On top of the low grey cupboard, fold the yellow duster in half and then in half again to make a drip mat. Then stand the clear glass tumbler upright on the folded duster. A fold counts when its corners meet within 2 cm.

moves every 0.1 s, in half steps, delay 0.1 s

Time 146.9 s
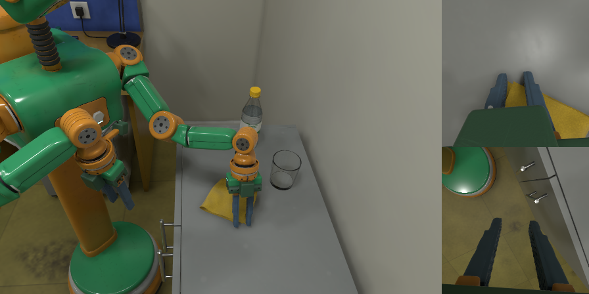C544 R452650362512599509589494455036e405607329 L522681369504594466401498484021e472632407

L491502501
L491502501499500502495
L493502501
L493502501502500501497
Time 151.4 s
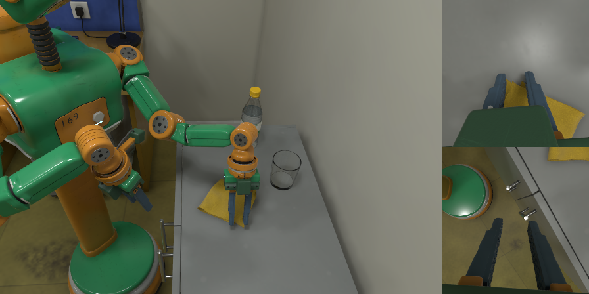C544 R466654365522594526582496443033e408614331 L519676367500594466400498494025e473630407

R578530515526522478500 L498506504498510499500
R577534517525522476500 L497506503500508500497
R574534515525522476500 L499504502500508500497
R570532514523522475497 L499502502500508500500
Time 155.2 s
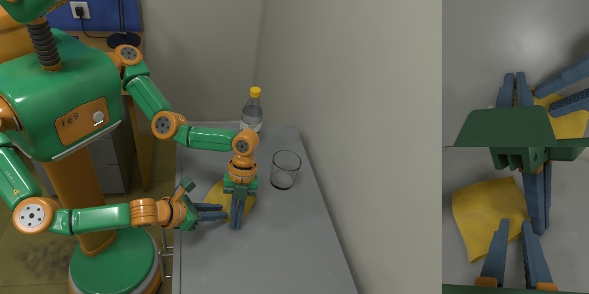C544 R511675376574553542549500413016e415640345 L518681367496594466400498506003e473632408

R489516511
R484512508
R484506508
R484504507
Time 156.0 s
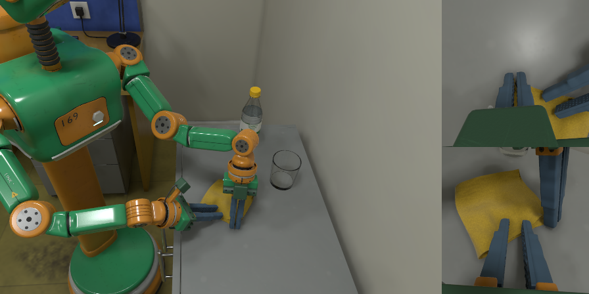C544 R507678378574552542549500413016e412643345 L517681367496594466400498506003e473632408

hold
hold
R497502503
R494500504
R492500503
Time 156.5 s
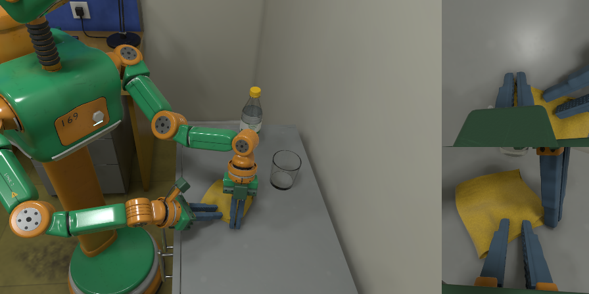C544 R507678378574553542549500413016e412643345 L517681367496594466400498506004e473632408

R492502503
R494502504
R497502503
L499500502
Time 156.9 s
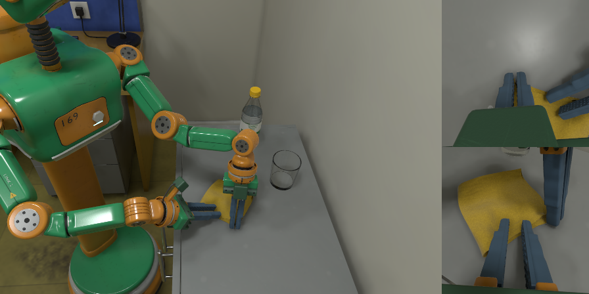C544 R506678379574553542549500413016e411643344 L517681367496594466400498506004e473632408

L499498502500500500505
L498494499
L496488498500500500509
L497482497
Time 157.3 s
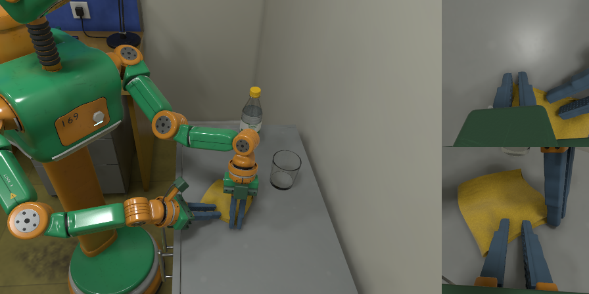C544 R506679379574553542549500413016e411643344 L518680367496594466400498506016e473632408

L498478495500500500512
L497474492
L496474494
L497482497
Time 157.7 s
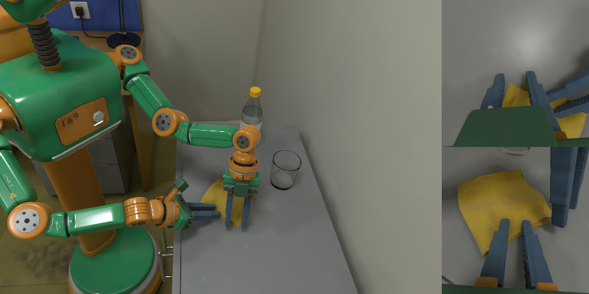C544 R506679379574553542549500413016e411643344 L517675365496594466400498506028e474629407

hold
hold
hold
L494506508498510499490
L492512514500520500485
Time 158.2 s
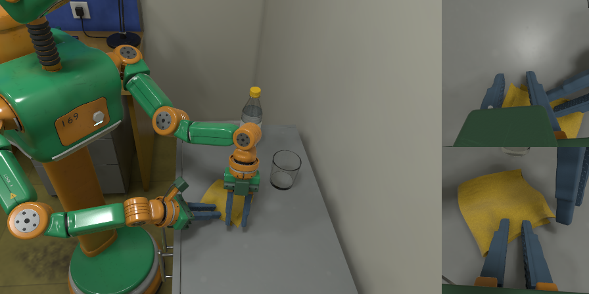C544 R506679379574553542549500413016e411643344 L517674365496594466400498506028e474628407

L494518515500522500500
L494522510500518500500
R497502501 L494522508
L496520505
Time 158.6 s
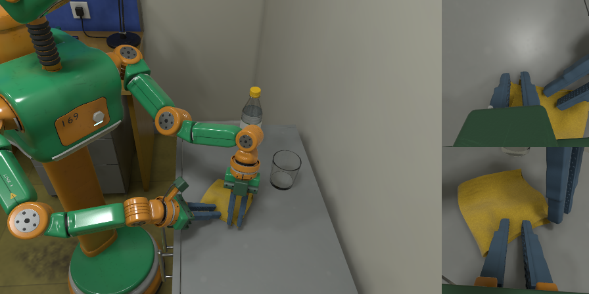C544 R506679379574553542549500413016e411643344 L517678367491594467402498520013e476629409

L497514501500500500500
L497512501
hold
hold
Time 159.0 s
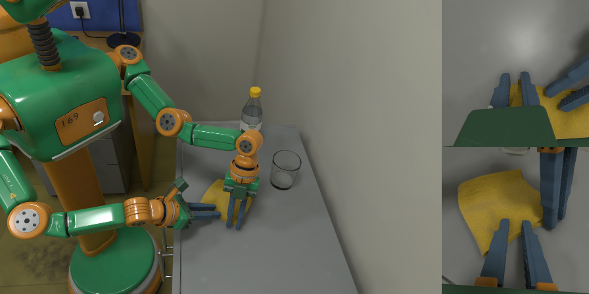C544 R506679379574553542549500413016e411643344 L516681367491594467402498521013e476631410

hold
R499500502
R497498501 L497502501500500500495
R495498502 L497502503
R494498504 L495502502500500500497
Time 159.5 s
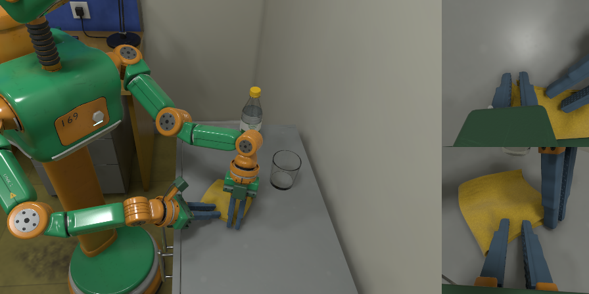C544 R506678379574553542549500413016e411643344 L516681368491594467402498521007e476631410

R491498505 L492502503
R489500506 L492502503500500500507
R489500506 L492502503
R491500505 L493502501
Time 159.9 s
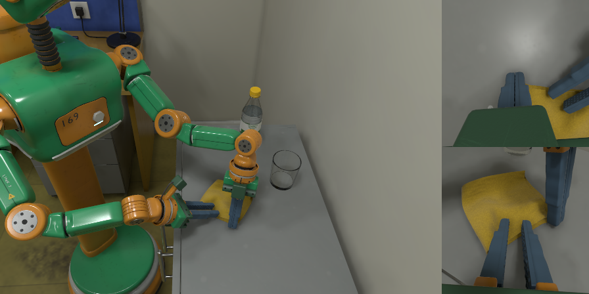C544 R505678380574553542549500413016e410643343 L516681368491594467402498521004e475632409

R494500504 L495502502500500500497
hold
R497502501 L497502503502500501507
R497504501
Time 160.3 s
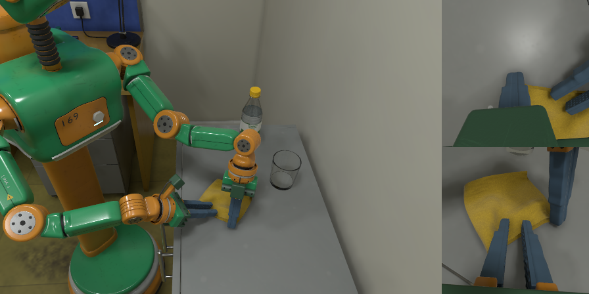C544 R504678380574553542549500413016e409644343 L515681368491594467402498521000e474632409

L497502501
L497502501500500500497
L497500501
L497496501500500500509
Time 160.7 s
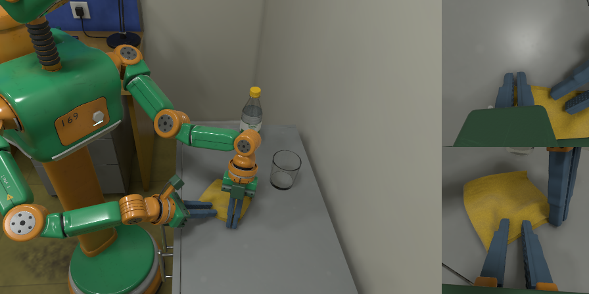C544 R504679380574553542549500413016e409644343 L515681368490594467402497521000e475632409

L498492499
L496488498500500500510
L495482496
L496478494498500499512
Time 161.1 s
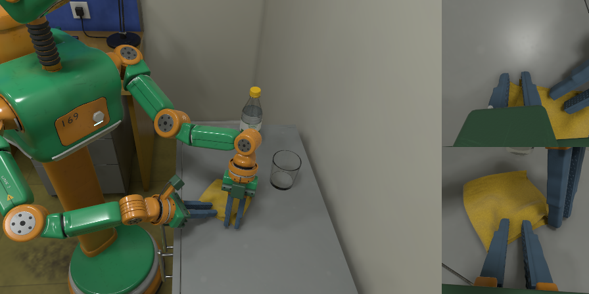C544 R504679380574553542549500413016e409644343 L515680367490594467402497521016e475631409

L497474492
L496474494
L497482497
hold
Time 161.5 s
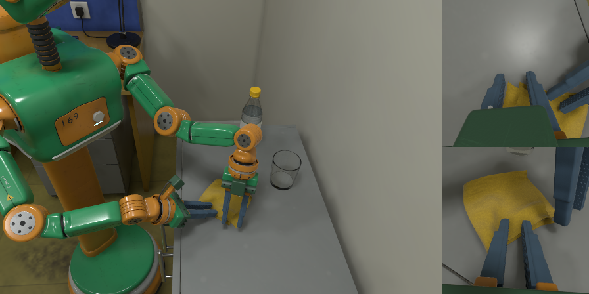C544 R504679380574553542549500413016e409644343 L515675366490594467402497521028e475628408

L497498501
hold
L499500502501500498493
L511506505500500494500
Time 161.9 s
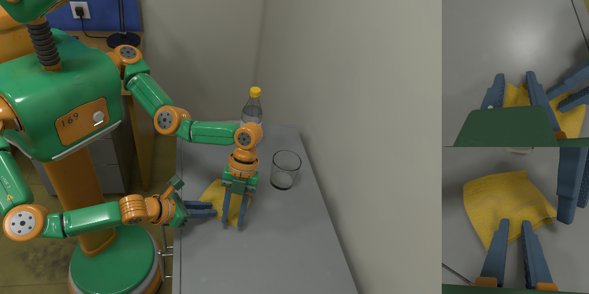C544 R504679380574553542549500413016e409644343 L515674366491594467402498521024e475628408

L524512505498500488492
L528516505496500488500
L524518504496500488500
L512522503
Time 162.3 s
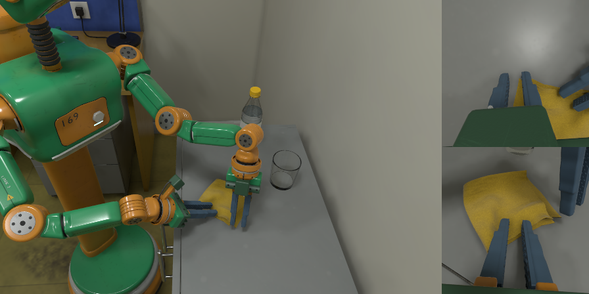C544 R504679380574553542549500413016e409644343 L520676366497594466402504521016e476629409

L503522503
L499516502
L497512501
R497498501
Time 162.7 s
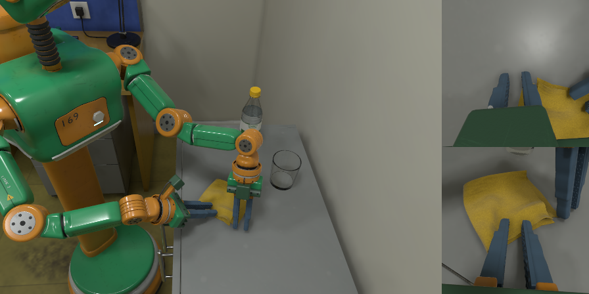C544 R504679380574553542549500413016e409644343 L521681366499594465402507521016e476631410

R499492502
R505486498
R510480496
R516482493 L495502502
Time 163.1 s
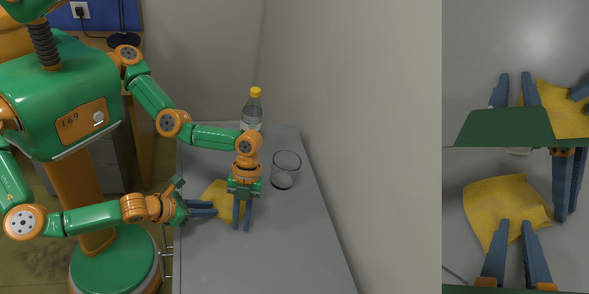C544 R504677380574553542549500413016e410643343 L521681366499594465402507521016e476631410

R520486493 L490502503
R521494491 L488500504
R518498492 L488502504
L490502504
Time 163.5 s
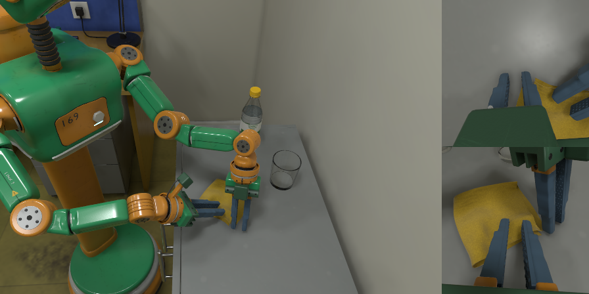C544 R509675378574553542549501413016e414640345 L520681367499594465402507521016e474633409

R500498500 L490500504
hold
hold
hold
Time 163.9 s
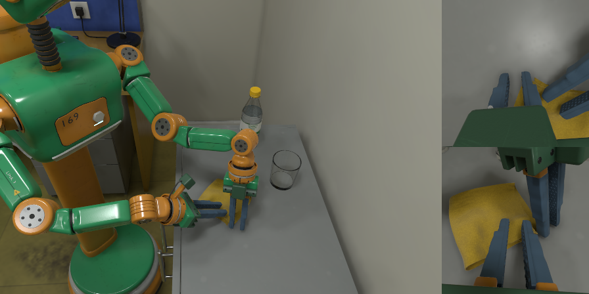C544 R510675378574553542549500413016e414640345 L519681367499594465402507521016e473634409

R492498503
R485496505 L496496500
R481496505 L496494500
R481496505 L496490498
